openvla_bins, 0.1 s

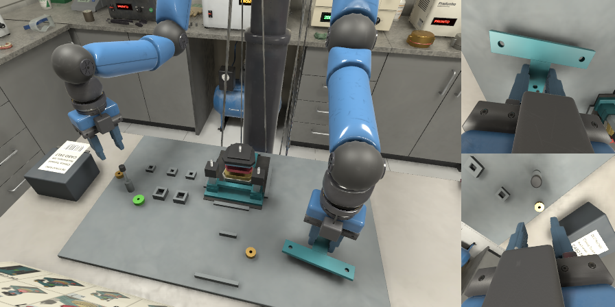R -306 -12 678, 1 73 68, -68 51 -54, 40. L 192 182 560, 1 73 68, -91 -28 31, 29. Base. Camera 1445, -1 -73 -68

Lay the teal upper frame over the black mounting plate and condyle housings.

128 130 130 128 128 128 109 127 124 127 128 128 128 1 128 128 128
